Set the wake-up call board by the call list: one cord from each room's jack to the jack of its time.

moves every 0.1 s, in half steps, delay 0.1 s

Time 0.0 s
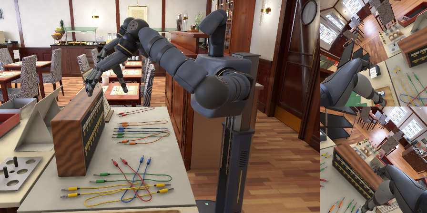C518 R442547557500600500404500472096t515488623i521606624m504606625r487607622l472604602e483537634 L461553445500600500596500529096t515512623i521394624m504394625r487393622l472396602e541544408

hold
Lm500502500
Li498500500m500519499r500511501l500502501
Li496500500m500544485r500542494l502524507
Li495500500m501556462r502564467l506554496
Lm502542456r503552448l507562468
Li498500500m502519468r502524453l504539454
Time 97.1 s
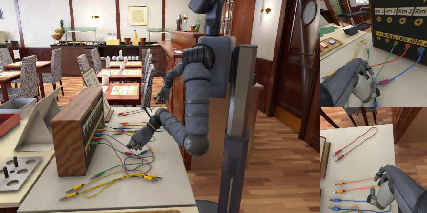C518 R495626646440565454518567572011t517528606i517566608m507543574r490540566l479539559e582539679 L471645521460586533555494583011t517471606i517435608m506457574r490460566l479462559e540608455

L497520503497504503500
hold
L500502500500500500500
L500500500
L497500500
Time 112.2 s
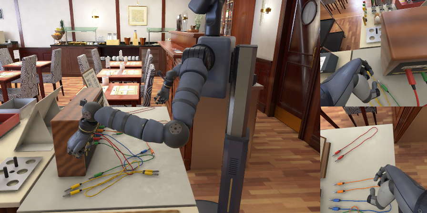C518 R495626646440565454518567572011t517528606i517566608m507543574r490540566l479539559e582539679 L428625469516587547587465535011t517472606i517435608m507457574r490460566l478461560e518587432

L479518481496534510500
L480520483496534510500
L482522481496534510500
L482522481496534510500
L482518481497534511500
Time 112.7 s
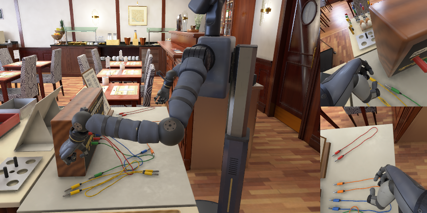C518 R495626646440565454518567572011t517528606i517566608m507543574r490540566l479539559e582539679 L422632463523591535597475503011t517472606i517435608m507457574r490460566l478461560e513585432

L482520481497534511500
L482520481498534513500
L483522483498534513500
L483522483500534511500
L485524487500534511500
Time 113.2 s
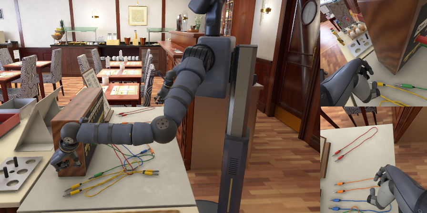C518 R495626646440565454518567572011t517528606i517566608m507543574r490540566l479539559e582539679 L417638457523594525595485471011t517472606i517435608m507457574r490460566l478461560e507584435

L486528488500534511500
L490530490500534511500
L493530493503534511500
L497532497503530509500
L500530500501526507500
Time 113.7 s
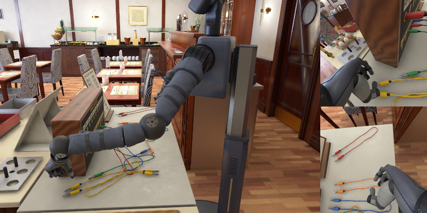C518 R495626646440565454518567572011t517528606i517566608m507543574r490540566l479539559e582539679 L413645454520596520581495442011t517472606i517435608m507457574r490460566l478461560e497584442

L501524501501520507500
L503518503501514504500
L501510501500508503500
hold
hold
